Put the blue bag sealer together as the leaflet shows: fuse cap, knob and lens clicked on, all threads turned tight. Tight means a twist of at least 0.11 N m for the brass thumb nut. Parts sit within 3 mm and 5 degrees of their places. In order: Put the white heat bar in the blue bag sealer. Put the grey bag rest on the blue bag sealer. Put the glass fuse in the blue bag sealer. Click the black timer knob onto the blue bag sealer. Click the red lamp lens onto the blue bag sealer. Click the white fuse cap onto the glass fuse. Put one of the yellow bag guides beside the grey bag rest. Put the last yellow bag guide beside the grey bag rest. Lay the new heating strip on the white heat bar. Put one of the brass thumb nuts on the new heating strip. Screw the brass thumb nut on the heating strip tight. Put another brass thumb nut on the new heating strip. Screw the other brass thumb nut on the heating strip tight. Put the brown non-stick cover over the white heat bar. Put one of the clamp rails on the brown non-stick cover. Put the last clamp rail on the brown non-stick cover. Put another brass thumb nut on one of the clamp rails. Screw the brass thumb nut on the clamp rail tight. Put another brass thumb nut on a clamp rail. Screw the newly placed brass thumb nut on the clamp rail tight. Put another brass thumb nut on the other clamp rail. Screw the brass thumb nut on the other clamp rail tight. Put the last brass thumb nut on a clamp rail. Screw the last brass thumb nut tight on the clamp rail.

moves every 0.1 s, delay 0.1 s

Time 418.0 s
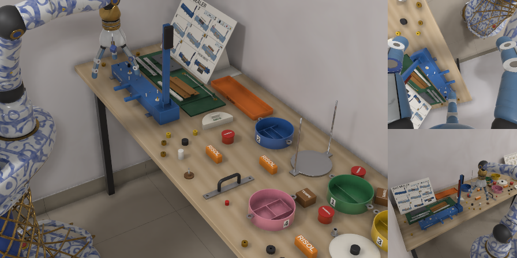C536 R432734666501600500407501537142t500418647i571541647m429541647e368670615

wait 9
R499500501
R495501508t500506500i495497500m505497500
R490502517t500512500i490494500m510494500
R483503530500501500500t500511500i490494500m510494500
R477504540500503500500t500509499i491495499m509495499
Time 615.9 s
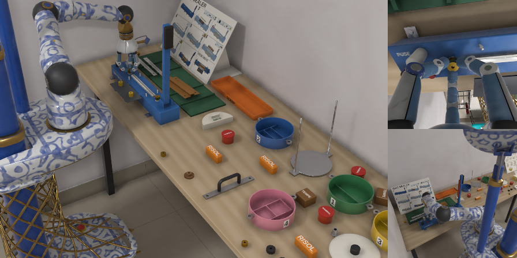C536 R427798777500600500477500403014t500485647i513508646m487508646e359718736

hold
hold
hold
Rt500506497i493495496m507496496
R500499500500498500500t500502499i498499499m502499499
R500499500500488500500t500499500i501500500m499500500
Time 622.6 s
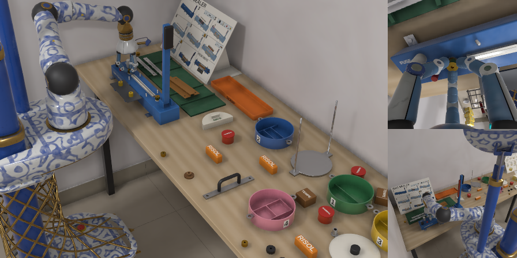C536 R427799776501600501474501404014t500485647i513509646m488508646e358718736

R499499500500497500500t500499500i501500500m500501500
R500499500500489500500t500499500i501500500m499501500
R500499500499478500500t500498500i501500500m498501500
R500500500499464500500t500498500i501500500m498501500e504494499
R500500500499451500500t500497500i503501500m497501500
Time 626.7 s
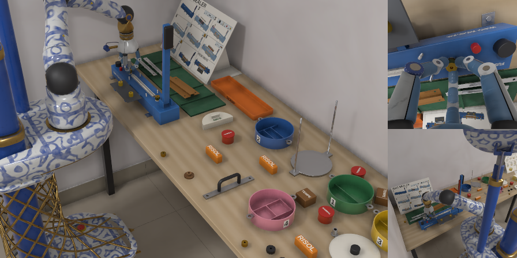C536 R427798777500600500539500592014t500485646i512506647m488509646e371699731

R500499499500556500500e487514505
R500499499500556500500
R499500499501557500500e489513504
R499500499501557500500
R499499499500557500500e490514504
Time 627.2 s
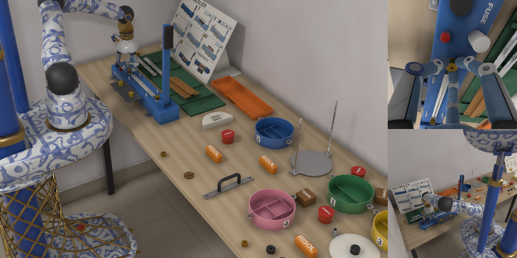C536 R427799777500600501600500507014t500485646i512507647m488510646e365706733

R499500499500557500500
R499500499500557501500e492514504
R499499499500556501500
R499500499500556500500
R498500499500557500500e493512502
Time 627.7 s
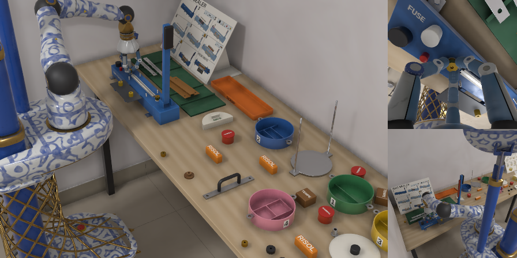C536 R428799777500600500552500415014t500485646i513507647m488510646e361713735

R498499500501557500500i487495493m508491494
R499499500501553500500e494511502
R499500500500533501500
hold
hold
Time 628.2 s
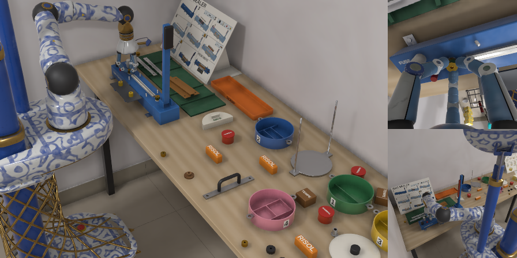C536 R428799776500600500471500404014t500485646i512507647m488509646e359718736

hold
R498499500t500504498i493497497m504496498
R498499500500497500500t500500501i499500500m500500501
R499499501500487500500t500499500i501500500m499501500
R499499501500476500500t500499500i501501500m499501500
R499500500500462500500t500498499i501501499m498501499e503494499
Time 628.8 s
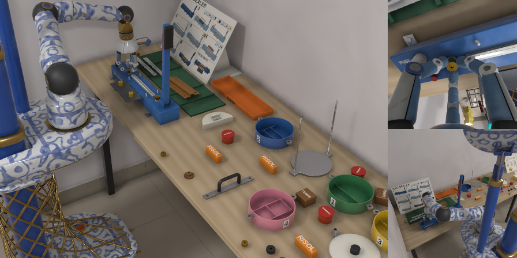C536 R427798776500600500483500401017t500483647i515509648m487510647e359716736

R500500500500451500500t500497499i501500499m497501499
R500500500499446500500i501500499m498501500e504489497
R500499500499446500500t500499500
R500499499500446500500i501500499e506488497
R501500499500446500500
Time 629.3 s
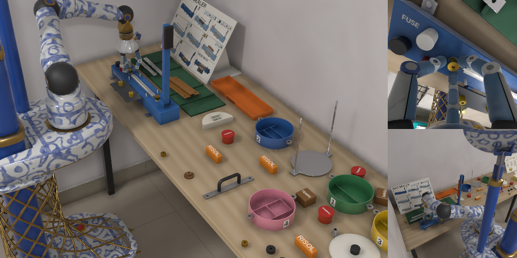C536 R427798777500600500571500430022t500480646i516510647m484511646e362711734

R500500500500446500500i501501500m499499500e506488496
R500499501500446500500
R500499500500446499500m499499500e508487496
R500500499500446500500
R500500500499446500500m499500500e509488496
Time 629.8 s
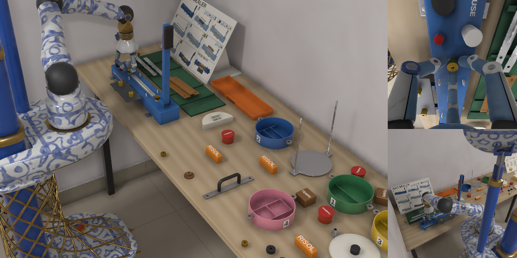C536 R427798777500600501596500526023t500481646i517510646m484510646e367703732

R501499500500446500500
R500499500500446500500e510488495
R500499500500446500500
R500500500499446499500
R500500500499446499500e511490495
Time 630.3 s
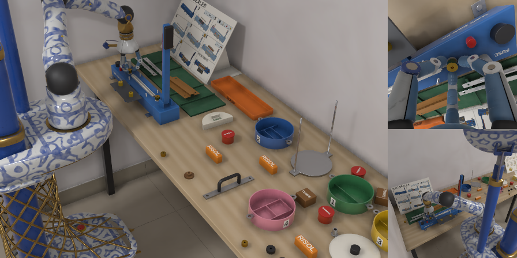C536 R427798777500600501525500597023t500481646i517510646m483510646e373696729

R500499500500446500500
R500499500500446500500e514490495
R500500500499446500500
R500500500499450500500
R501499500500469500500e508495497
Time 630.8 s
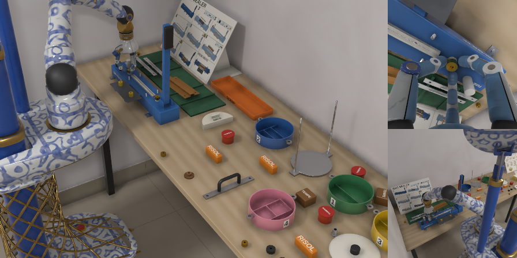C536 R427798777500600500429500571023t500481646i517510646m483510646e381691726

hold
R499500500500499500500
hold
Rt500502500i498498500m502499500
R500500500500501500500t500505500i496497500m504497500
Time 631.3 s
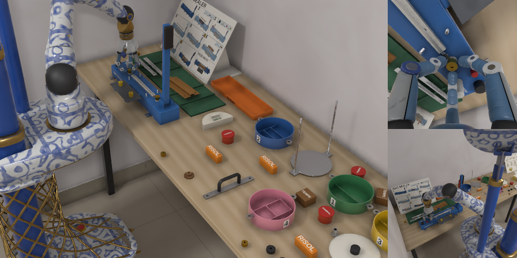C536 R427798777500600500418500557023t500481646i517510646m483510646e381691726

R500500500500503500500
R500500500500512500500t500500501i496498500m504497500
R499500500500523500500t500499500i499500500m504497500
R499500500500536500500t500505498i496498498m504498498e489507504
R500500499500547500500t500512495i490494494m509495494
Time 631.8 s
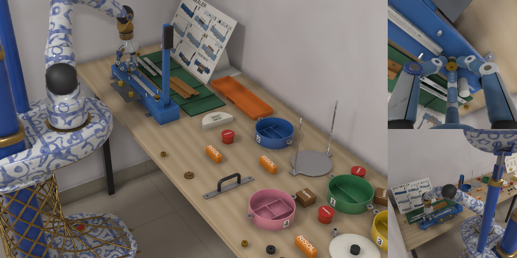C536 R427798777500600500442500582016t500482647i514508647m487508647e379692727

R500500499501552500500t500516493i484491491m515490490e486510506
R500500500501552500500t500515493i484491491m515489490
R500500500500552500500m514488490e487512506
R500500500500552500500t500513493
R500499499501552500500i485491491e488512505
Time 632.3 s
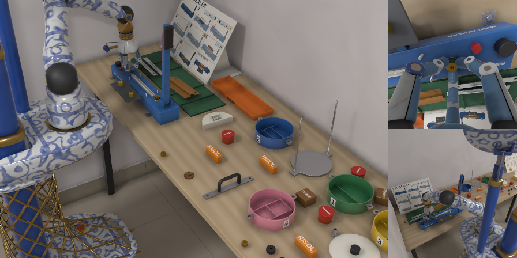C536 R427799777500600500538500592013t500485647i512507646m488509646e371698730

R500499499501553500500m514487490
R500499499501553500500
R499499499501552500500e489513504
R499499499500552500500
R499499499500550501500
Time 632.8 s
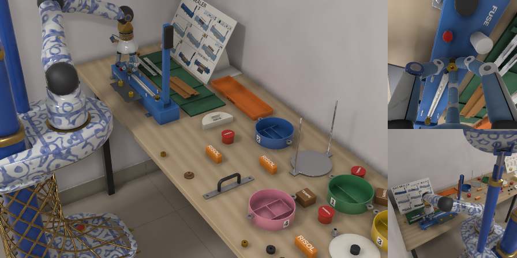C536 R427799777501600500599499516013t500485646i513507646m489509646e365705733

R499499499501539501500m513485491e493509503
R499499500501528500500
R499499500500524500500i483492490m510484491
R499499500500523500500
R499499500500522500500
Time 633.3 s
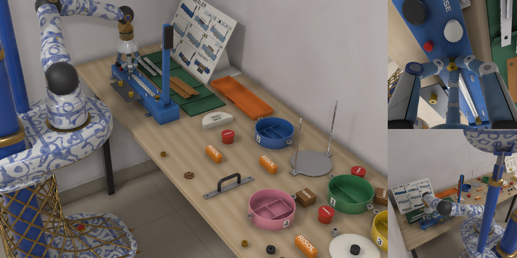C536 R428799776500600500591500458013t500485646i513506646m490510646e363709734

R499499500500521500500
R499499500500516500500i482494491m509482491e496506501
R499499500500510500500
R499499500500508500500
R500500500500500500500i482496490m508481490
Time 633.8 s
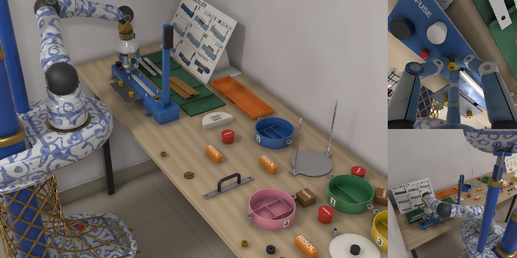C536 R427799776501600500576500435013t500485646i514505646m490510646e362711734

hold
Rt501513493m507480490
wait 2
Rt501513494i484495492m509483492
R499499500500500500500t500506498i492498497m505493497
Rt500499500i500500501m500501500
Ri501500500m499500500
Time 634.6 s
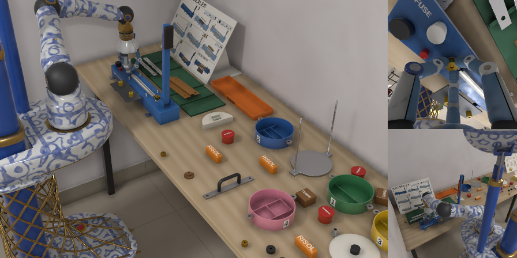C536 R428799776501600500578500438015t500484647i514506647m490511646e362711734

R500497500500500500500t500498499i501501499m498500499
R500490499t500498500i501501499m498499500
R500482499500499500500t500497500i502502499m497500500
R502472499500490500500t500497500i503502500m496501500
R505465499500480500500i502502500m496501500e505482492
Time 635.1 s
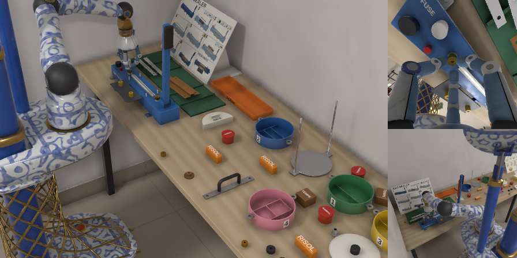C536 R428791776501600501582500443021t500480646i517508646m486511646e362706732

R510471497499473500500i502502501m496500501e510484494
R514482496499470500500e515486497
R515491496500477501500e515491499
R512497496500487501500i500501500
R507499498499494500500i500501500
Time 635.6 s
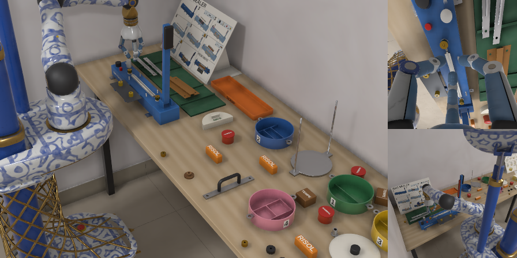C536 R434781774500600500599500483026t500479646i518510647m482511647e369700730

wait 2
Rm499500500
Rt500499500
Rt500491504i508505503m492504503
Rt500471506i525514505m475514505
Rt500456504i541524503m460523503
